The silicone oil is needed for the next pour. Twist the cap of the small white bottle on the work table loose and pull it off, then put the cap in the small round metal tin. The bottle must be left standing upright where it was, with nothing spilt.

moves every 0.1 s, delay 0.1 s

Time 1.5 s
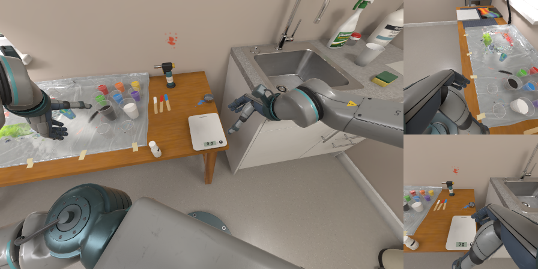C556 R523592329442581499513511598093t515490622i521603619m504605623r487605619l472601598e601529239 L400584324518578560584456533093t515510622i521397619m504395623r487394619l472398598e383575233

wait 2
Li501500500r500508502l500502501
Li502500500m501500500r500536501l501519507
Li502500500m502500500r501558485l504543503
Lr503561464l508560482
Lr504539462l509549468
Lr503516472l506526473
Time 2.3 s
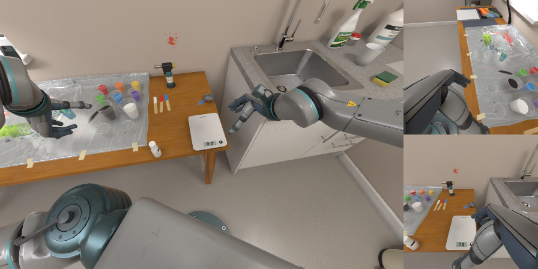C556 R523592329442581499513511598093t515490622i521603619m504605623r487605619l472601598e601529239 L400584324518578560584456533093t515510622i523397619m506395623r490460599l477452596e383575233

Lr501503489
Lr500501495l501501495
R500497500 L500497500r500501497l501501495
R500490500e500491500 L500490500e500491500
R500482500e500482500 L500482500e500482500
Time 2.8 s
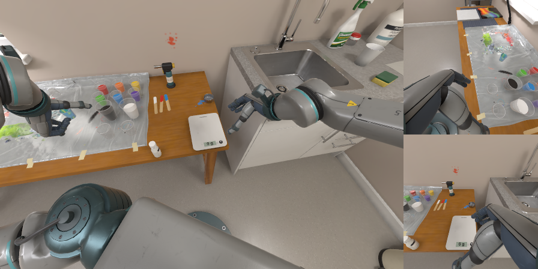C556 R523591329442581499513511598093t515490622i521603619m504605623r487605619l472601598e601528239 L400583324518578560584456533093t515510622i523397619m506395623r491468579l481467572e383574233

R500476500e500478500 L500477500r500500499l501500499e500477500
R500475500e500479499 L500475500l501500500e500476501
R500478500e500480499 L500478500e500479501
R500484500e500481501 L500484500e500483499
R500492500e500484502 L500491500e501489498
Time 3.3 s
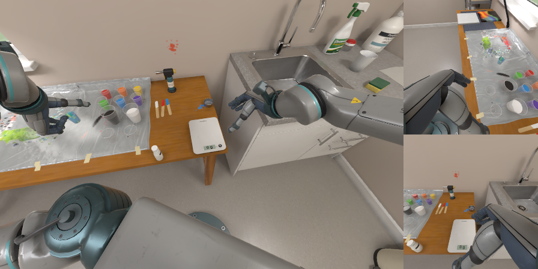C556 R523590329442581499514511598093t515490622i521603619m504605623r487605619l472601598e601528239 L400582324518578560584456533093t515510622i523397619m506395623r491469578l481468571e383573233

hold
hold
hold
hold
R491509498502502502500t500502500i500498501m500498500r500498500l500499501 L508506502497503501500t500498500i500502501m500502500
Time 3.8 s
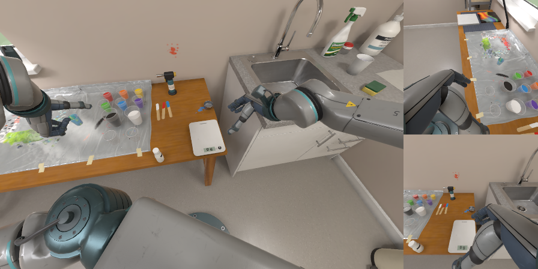C556 R523592329442581499513511598093t515490622i521603619m504605623r487605619l472601598e601529240 L400584324518578560584456533093t515510622i523397619m506395623r491469578l481468571e383575233

R482518496503504505500t500512500i500489503m500488500r500488500l500492504 L515511505494506502500t500488500i500511503m500512500
R479522495503504506500e486491510 L516513507493508502500t500488500
R479522494503504506500t500511500i500490503m500488500r500489500l501492504e494502514 L515513508494508502500t500489500i500509502m500512500
R479523493502504506500t500510500i500491502m500490500r500491500l501493503e506518520 L516512509494508503500t500488500i500509502m500512500
R478523494503504507500t500504500m500495500r500496500l500494502 L518512509493508503500t500494500i500510501m500503500r500500499l501500500
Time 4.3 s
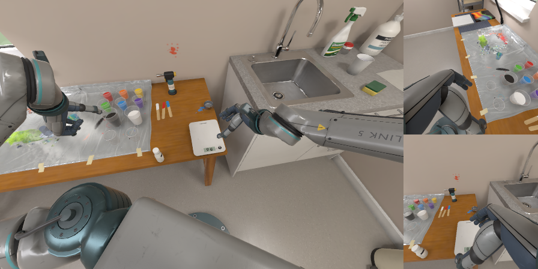C556 R513602326435576506518508598074t515503622i521592622m504592623r488592620l472593603e597528246 L408590327521585549589463526073t515497622i523408622m506409623r491469578l481468571e381571241

R474527494504506508500t500502500m500496500r500497500l500497501 L522516510492509504500t500502500i500505501m500501500
R470532494505507509500t500501500r500498500l500498501 L525520512492510505500t500500499i500503500m500503500
R465536494506507510500t500502500l500500501 L527523512491511505500t500499500
R461539493507507511500t500501500i500501500 L529526510490512505500t500497500
R460540492507508512500t501512499i500494500m500496499 L529528508491512506500t500497500
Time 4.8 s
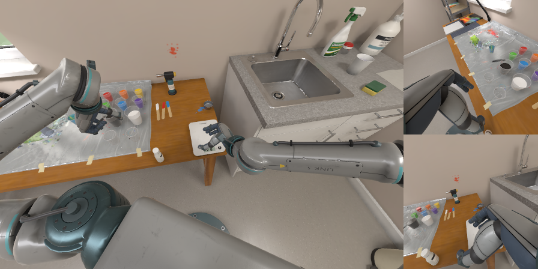C556 R496619323426564520529504596063t515508622i521586623m504586623r488587620l472588605e598557267 L421601332521593531596474514061t515492622i523416623m506415623r491468578l482468570e379566259

R461541493507508512500t500502500i500501500m500499500e472566535 L529528506492512507500t500489499i500505500m500506499l501500499
R460542493507508512500t500511499i500496500m500497500e465567528 L529530503492513507500t500498500i501500500m501500500l500499500
R460543494507508512500t499495500i500503499m500502500e459564521 L528531500492512507500i500499500
R460544496507507511500t500495500e454561513 L525532497492512508500l500500501
R461544498506507510500i500503500 L522534495493513509500i500499500m500499500
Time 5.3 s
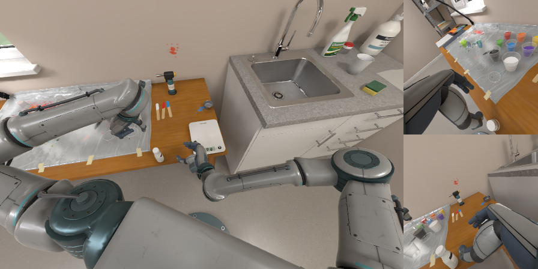C556 R474640321418542538542501591055t515514622i521584623m504585623r488587620l472588605e578591280 L436618333512599511599488495056t515488622i524417623m507417623r491468578l481467570e384568282

R465540500505506508500 L517532494494512508500
R471534502503504505500t500499500 L512528495495510507500
R479526504502502502500 L507522497496506505500
R486520504 L504517499498503502500
R493511503 L502509500
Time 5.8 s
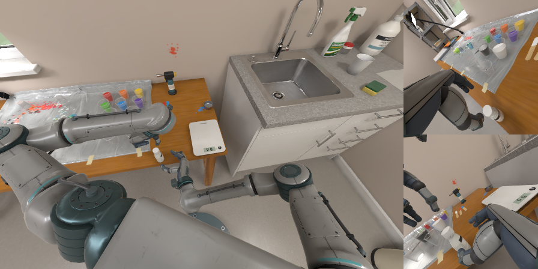C556 R458658322417530547549500587062t515509622i521586623m504586623r488587620l472588605e560608279 L443633330500600500598500479057t515489622i524416623m507416623r491468578l481468570e389576292

R498504501
L500500500500500500500
hold
L500500500t500496500i500502500m500504500
R496501502 L501503499t500495500i500503500m500505500
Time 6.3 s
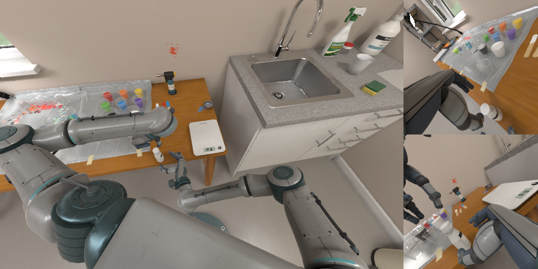C556 R457660322417531547549500587062t515509622i521586623m504586623r488587620l472588605e559608279 L443635331500600500597500478056t515489622i524417623m506417623r491468578l481468570e389577292

R491503505 L503508498i500503500
R486503508 L504514498i500503500
R482503510t500503500i500499500m500497500r500498500l500497501 L504518498t500494499m500504499l501500500
R482502510t500505500i500492500m500495500r500496500l500496501 L502518499t500501500i500501500m499500500
R484500508l500496501e487505498 L501516499t500494499i500503500m500504499
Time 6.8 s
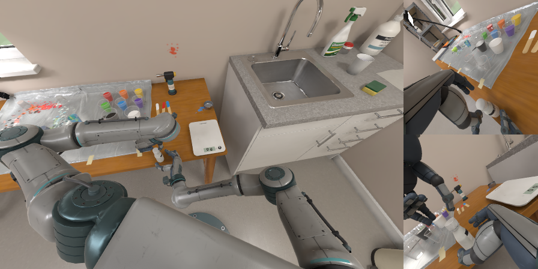C556 R450661326417531547549500587057t515511622i521584623m504584623r488585620l472586605e552610279 L445642330500600500598500478045t515482622i524420623m506423623r491468578l482468570e390580294

R488500506i500498500m500495500r500496500l500496501 L501513499t500502500i500501500m500498500
R492500505i500499500m500496500r500496500l500499500 L501508499
R495499503t500501500i500499500r500496500l500499500 L501504500i500499500
Rt500502500i500499500l500499500 L500502500
Rt500502500i500499500l500501500
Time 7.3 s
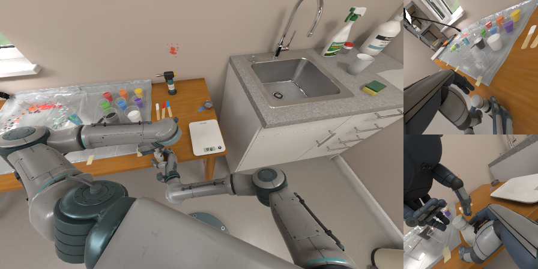C556 R445661329417531547549500587049t515515622i521579623m504578623r488579620l472582606e548611279 L445647329500600500597500478047t515483622i524421623m506421622r491468578l482468570e391581295

Rt500503500m500496500r500496500l500495501
Rt500503500r500494500l500488502
Rt500503500i500504500m500496500r500494500l500499500
Rt500503500m500496500r500494500l501495501
Ri500504500m500496500r500494500l501492500
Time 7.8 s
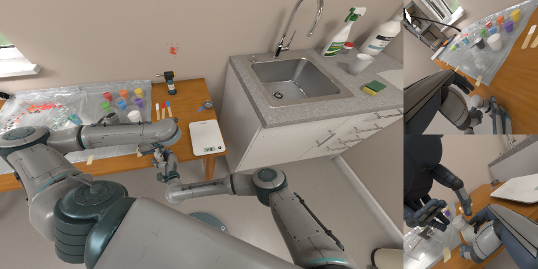C556 R445661329417531547549500587044t515519622i521582623m504573623r488573620l472577607e548611279 L445646329500600500598500478047t515484622i524421623m506421622r491468578l482468570e390581295

Rt500504500i500504500m500496500r500493500
Rt500505500m500496500r500493499l500495500
Ri500503500m500496500r500493499l500495500
Rt499499499i500503499m500496500r500499499l500495500
Rt499502499m500501500r500503500l500498500
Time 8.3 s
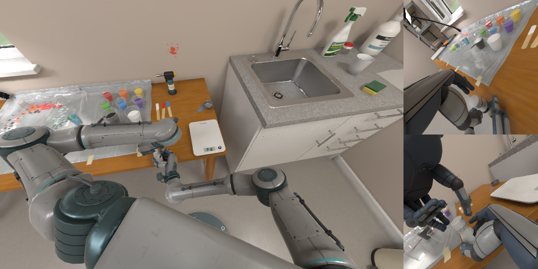C556 R445661329417531547549500587042t516521622i521587623m504568623r487566620l473565608e548611279 L445646329500600500598500478047t515484622i524421623m506421622r491468578l482468570e390581295

Rt500517496i500495501m500498499r500508500l500511500
Rt503533488i499484500m500493497r500506500
Rt505542480i499476499m500486495
R500502500t503533484m501480493
R500504500t502533483i500481496m502470489r501491498l500494500
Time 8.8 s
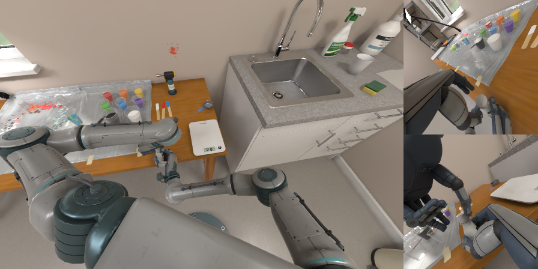C556 R445661329417531547549500587026t519534619i520576624m503574624r487574620l473575608e548611279 L445646329500600500598500478047t515484622i524421623m506421622r491468578l482468570e390581295

Rt501533484m502470489
Rt500534483i499481496m500470489r500494499
R500503500t499536481i499485497
hold
L500500501t500497501i500502500m500503501
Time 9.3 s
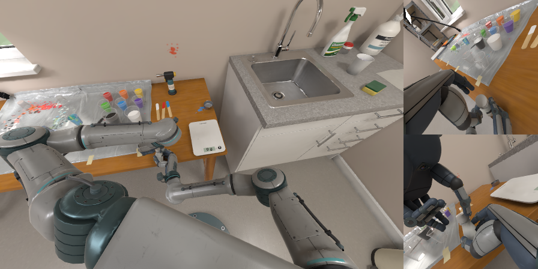C556 R445662329417530547549499587024t520532621i520572623m498569624r487568619l473569608e548611279 L445646329500600500598500478047t515484622i524421623m506421622r491468578l482468570e390581295

L504504506t500495501i500504500m500504501
Rt497537480m507473488r501497500 L510509511t500495500m500505500
L509508509m500502499
Lt501486497i499508499m500508498r500501497l501500498
Rt496537480m507472487 Lt500499500i500503500m500502500r500501500l500499501
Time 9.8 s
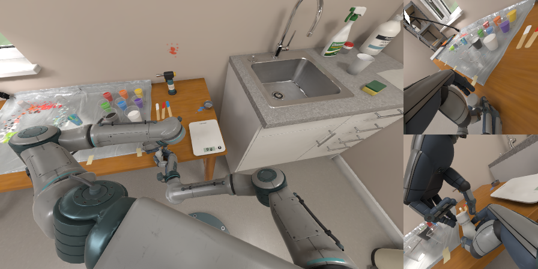C556 R445661329417530547549499587024t520532621i520572623m499569624r487568619l473569608e548611279 L448649333500600500598500478034t516476622i523426623m506427622r491469577l482468570e393585298

Lt500490498i500508499m500506499r500501498l501500499
Lt501481493i499512498m500511497r500501496l501500497
Rt495537480m506471486r501496499 Lt504466484i498521495m499519493l502501496
Lt505465481i498520494m499519492r500501496l502501496
Lt505465481i497520493m499520491r500501496l502500496
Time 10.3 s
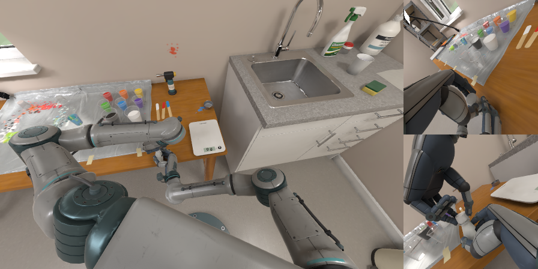C556 R445662329417531547549499587024t519532621i521572623m502570624r487569619l473569608e548611279 L448649333500600500598500478018t515468620i524435622m506434621r492470573l483469566e393585298

Rt494537480m503471486 Lt505465481i497520494m499520492r500501496l501500496
Lr500501496l501500496
Lt506464480r500501496l501500496
Rt493537480 Li497520493r500501496l501500496
Lr500501496l500500497
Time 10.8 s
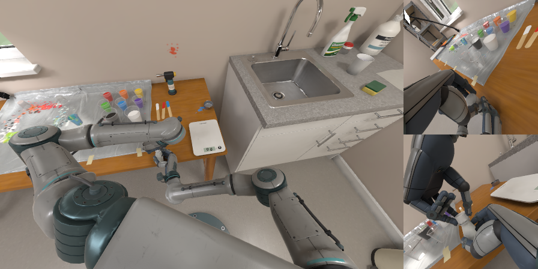C556 R445662329417531547549499587024t518531621i521572623m502570624r487569619l473569608e548611279 L448649333500600500597500478018t515469621i523436623m504435622r492472568l484469559e393585298

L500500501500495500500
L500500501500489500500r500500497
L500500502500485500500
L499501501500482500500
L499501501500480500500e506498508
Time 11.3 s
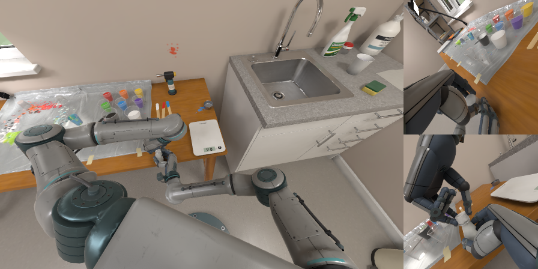C556 R445662329417531546549500587024t516531621i521571623m502570624r487569619l473569608e548611279 L448649333500600500600500498018t514469621i522437622m504434622r492472565l483469557e395586301

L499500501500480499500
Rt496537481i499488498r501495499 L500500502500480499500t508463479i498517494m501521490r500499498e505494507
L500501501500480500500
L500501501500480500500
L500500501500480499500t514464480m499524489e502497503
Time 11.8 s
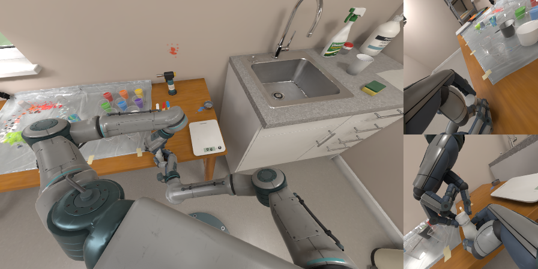C556 R445662329417530546548500588025t513531622i521571623m502569624r488570619l473569608e548611279 L448649333499600500594500535017t507468620i522439622m506432623r492471564l483469557e398584304

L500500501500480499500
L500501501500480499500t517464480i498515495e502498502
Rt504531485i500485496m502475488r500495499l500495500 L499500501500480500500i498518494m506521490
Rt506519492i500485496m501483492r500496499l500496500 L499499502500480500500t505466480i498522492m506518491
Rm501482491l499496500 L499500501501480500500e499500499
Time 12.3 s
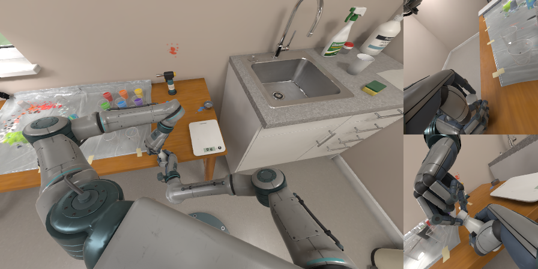C556 R445663329417531546549500587000t508546616i521565622m505554620r488563618l472567608e548612279 L448649332500600499575501567016t518467620i523435623m501435621r492471564l483469557e398584305

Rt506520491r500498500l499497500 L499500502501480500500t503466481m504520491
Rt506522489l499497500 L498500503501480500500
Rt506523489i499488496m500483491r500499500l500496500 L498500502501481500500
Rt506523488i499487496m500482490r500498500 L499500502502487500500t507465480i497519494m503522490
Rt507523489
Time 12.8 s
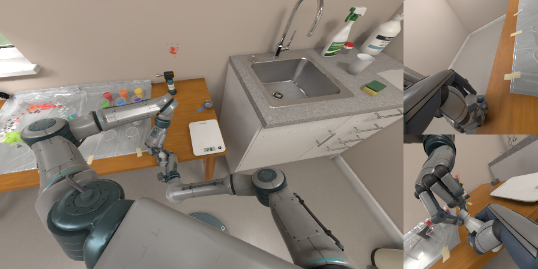C556 R445662329417531546548500587000t511545618i520562621m505553621r488561618l471565608e548611279 L448649332501600498549501587017t512468621i524438622m503433622r492471564l483469557e397584303

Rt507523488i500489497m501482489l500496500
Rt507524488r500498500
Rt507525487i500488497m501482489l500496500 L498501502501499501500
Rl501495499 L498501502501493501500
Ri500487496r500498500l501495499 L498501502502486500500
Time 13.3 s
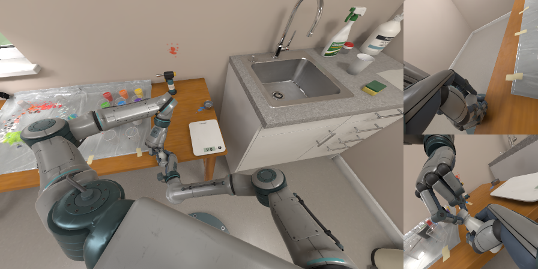C556 R445663329417531546548500587000t514545619i520563621m504550620r488558618l471562608e548612279 L448649332500600498545502589018t512468621i524438622m505432622r492471564l483469557e397584303

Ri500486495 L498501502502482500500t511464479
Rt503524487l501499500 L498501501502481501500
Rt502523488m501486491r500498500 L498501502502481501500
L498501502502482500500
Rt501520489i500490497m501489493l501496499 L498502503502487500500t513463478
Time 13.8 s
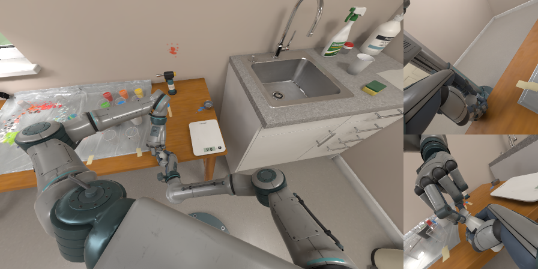C556 R445663329417531546548499588000t516549618i520560620m505546618r488555618l471563608e548612279 L448648332500600498513502599018t510469621i524440622m505431622r492471564l483469557e395584300

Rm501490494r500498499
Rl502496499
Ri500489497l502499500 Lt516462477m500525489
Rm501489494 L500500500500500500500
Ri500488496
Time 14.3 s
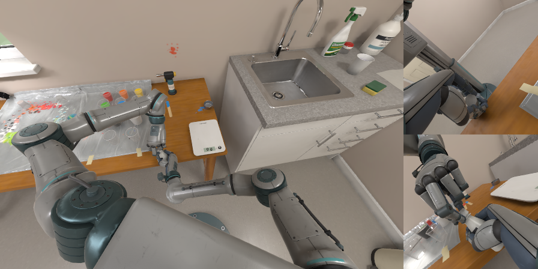C556 R445663329417531546548499588000t516549618i521560621m504545618r488554617l472561607e548611279 L448648332501600496509504599018t511469621i525439622m510432621r492471564l483469557e395584300

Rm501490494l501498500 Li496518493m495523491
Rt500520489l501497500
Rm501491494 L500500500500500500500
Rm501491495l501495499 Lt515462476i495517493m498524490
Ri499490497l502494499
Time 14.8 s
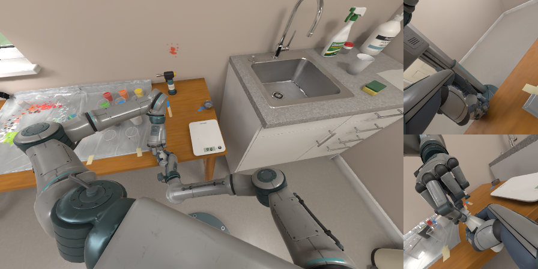C556 R445663329417531546548499588000t516549618i521559620m505544617r488554617l472561608e548611279 L448648331501600494510506599018t513469621i524440622m505432621r492471564l483469557e395584301

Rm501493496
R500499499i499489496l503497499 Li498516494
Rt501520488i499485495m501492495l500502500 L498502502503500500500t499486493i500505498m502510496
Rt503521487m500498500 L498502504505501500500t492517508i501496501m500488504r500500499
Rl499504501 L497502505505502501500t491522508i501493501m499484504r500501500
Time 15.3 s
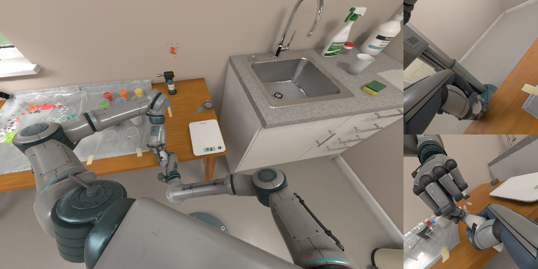C556 R446663329417531546549500587000t516552617i520561621m505541617r488553617l473559607e548612279 L448648332501600497510502600000t526451614i522442621m505443618r492471564l483469557e395584300

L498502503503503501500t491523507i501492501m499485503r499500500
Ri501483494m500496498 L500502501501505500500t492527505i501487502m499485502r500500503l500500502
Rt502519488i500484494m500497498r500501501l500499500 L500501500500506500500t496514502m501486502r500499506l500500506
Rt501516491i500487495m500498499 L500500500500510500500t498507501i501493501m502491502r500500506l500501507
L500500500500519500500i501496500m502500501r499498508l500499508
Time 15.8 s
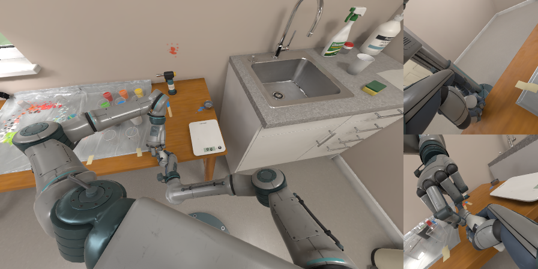C556 R445662328417531547549500587000t516552617i520560621m505542618r488554618l473560608e548612279 L447649333500600500520500598042t515481622i523428623m505420623r492471570l483469562e395584301

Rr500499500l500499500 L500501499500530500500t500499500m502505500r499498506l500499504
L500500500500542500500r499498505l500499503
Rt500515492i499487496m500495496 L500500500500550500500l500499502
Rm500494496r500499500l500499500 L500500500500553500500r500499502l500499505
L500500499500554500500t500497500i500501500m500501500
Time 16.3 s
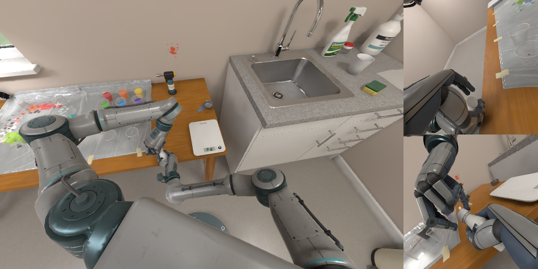C556 R445662328417531547549500587000t516552618i521560621m505542618r488553618l472559608e548612278 L447649333500600500584500554040t515480622i524425623m507424623r491469577l482468568e398581305

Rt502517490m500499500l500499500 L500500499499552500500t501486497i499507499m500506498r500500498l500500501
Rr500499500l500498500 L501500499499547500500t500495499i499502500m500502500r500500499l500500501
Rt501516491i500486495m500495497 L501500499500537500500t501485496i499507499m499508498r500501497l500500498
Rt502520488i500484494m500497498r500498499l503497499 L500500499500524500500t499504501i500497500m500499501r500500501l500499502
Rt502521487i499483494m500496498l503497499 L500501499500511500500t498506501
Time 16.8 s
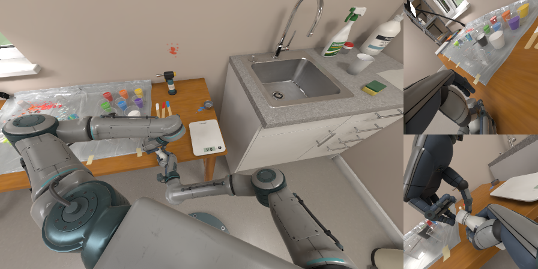C556 R445662328417531546549500587000t516552618i522559621m505542618r488552618l473557607e548612279 L447649333500600500598500480026t518472620i523431622m506431621r491469577l482468568e394577300

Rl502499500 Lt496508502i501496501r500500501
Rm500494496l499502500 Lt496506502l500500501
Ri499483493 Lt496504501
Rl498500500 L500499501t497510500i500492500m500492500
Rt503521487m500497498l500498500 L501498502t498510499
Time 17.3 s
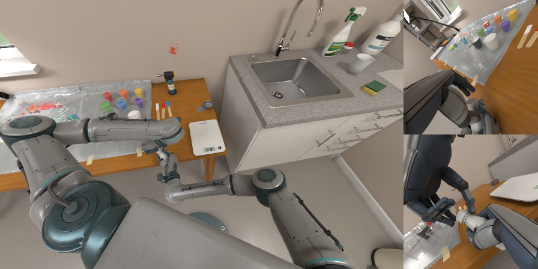C556 R445662329417531547549500587000t515552618i519560621m505541618r488551617l473557607e548612279 L447649333500600500597500478042t514483623i524426623m507426623r491469579l482468570e394577300

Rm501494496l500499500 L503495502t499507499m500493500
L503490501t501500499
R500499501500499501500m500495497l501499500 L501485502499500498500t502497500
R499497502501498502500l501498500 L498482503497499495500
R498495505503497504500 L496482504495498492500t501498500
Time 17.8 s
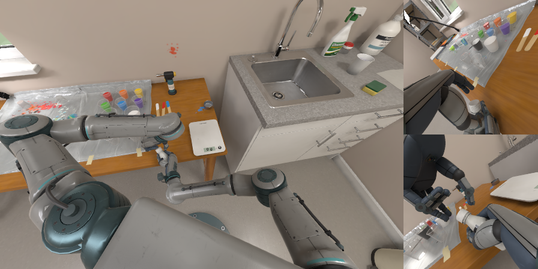C556 R445662329416529546548500588000t515552618i518560621m505541618r488551617l474555607e548611279 L448643334503600498598497479053t515487622i524419623m507419623r491469578l482468570e392576298

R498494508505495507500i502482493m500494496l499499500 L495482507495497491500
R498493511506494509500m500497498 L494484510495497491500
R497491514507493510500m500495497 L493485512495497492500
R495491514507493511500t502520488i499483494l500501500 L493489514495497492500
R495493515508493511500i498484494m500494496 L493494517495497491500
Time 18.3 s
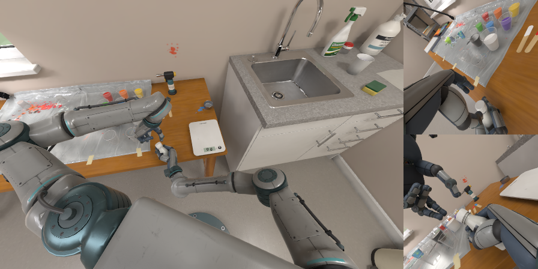C556 R443657335408509538538497593000t516553618i522559621m505541618r488551617l473554607e548612279 L445634339520597489597479485051t515486622i524419623m507419623r491469578l482468570e388574292

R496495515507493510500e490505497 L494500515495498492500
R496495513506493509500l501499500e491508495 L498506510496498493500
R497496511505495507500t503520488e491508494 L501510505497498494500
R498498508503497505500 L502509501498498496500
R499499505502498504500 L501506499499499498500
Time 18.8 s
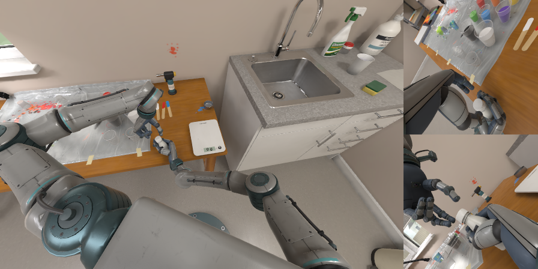C556 R441654341404492528528492596000t516552618i521560621m505541618r488551617l473554607e542615276 L445637343532593483594466491051t515486622i524419623m507419623r491469578l482468570e388574291

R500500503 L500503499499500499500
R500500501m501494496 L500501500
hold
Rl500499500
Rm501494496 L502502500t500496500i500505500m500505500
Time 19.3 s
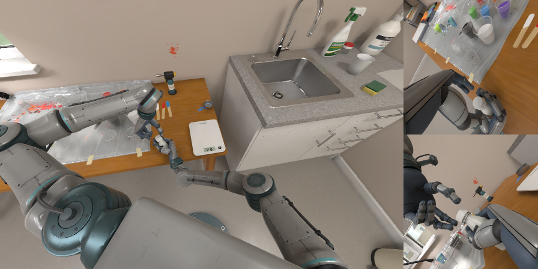C556 R441654342404490527528491596000t516553618i521560621m505540617r488551617l473554607e541615276 L445637343533593482593465491051t515486622i524419623m507419623r491469578l482468570e388574291

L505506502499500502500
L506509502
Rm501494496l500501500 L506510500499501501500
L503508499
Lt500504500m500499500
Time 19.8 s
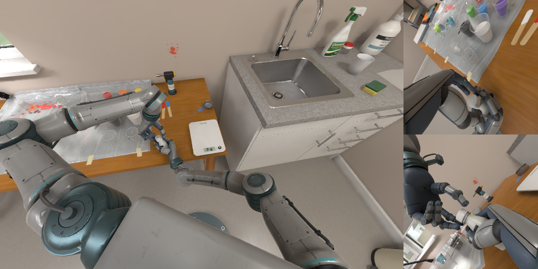C556 R441654342404490527528491596000t516553618i521560621m505540617r488551617l473554607e541615276 L447642344531593481594467491043t515482622i524424623m507424623r491469578l482468570e390574295

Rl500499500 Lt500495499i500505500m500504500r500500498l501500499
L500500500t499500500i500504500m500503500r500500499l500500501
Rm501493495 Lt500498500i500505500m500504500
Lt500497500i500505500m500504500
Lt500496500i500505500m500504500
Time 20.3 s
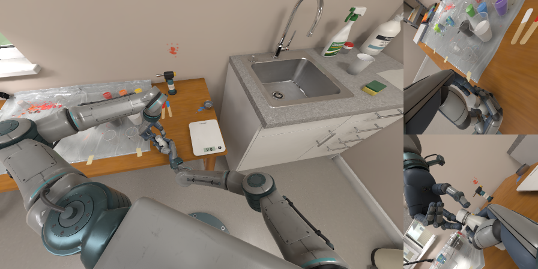C556 R441654342404490527528491596000t516553618i521560621m505539617r488551617l473553607e541615276 L447642344531593481594467491036t515481622i524430623m506428623r491468578l481468570e390574295

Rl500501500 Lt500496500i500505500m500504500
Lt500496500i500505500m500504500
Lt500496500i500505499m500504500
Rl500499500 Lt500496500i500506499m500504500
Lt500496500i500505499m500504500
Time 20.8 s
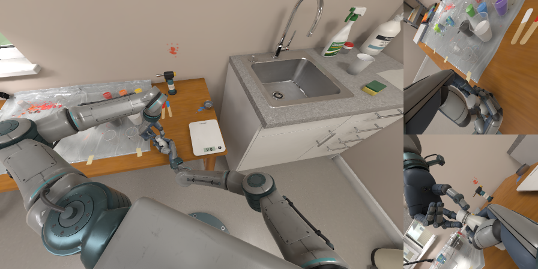C556 R441654342404490527528491596000t516553618i521560621m505539617r488551617l473554607e541615276 L447642344531593481594467491024t515475622i524437623m506434623r491468578l481468571e390574295

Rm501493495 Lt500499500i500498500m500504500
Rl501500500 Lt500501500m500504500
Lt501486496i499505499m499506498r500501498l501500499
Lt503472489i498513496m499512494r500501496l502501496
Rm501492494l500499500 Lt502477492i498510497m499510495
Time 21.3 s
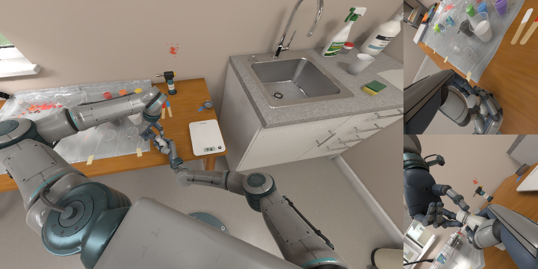C556 R441654342404490527528491596000t516552618i521560621m505539617r488551617l473554607e541615276 L447642344531593481594467491019t515472621i524438622m506437623r491469577l482468569e390574295

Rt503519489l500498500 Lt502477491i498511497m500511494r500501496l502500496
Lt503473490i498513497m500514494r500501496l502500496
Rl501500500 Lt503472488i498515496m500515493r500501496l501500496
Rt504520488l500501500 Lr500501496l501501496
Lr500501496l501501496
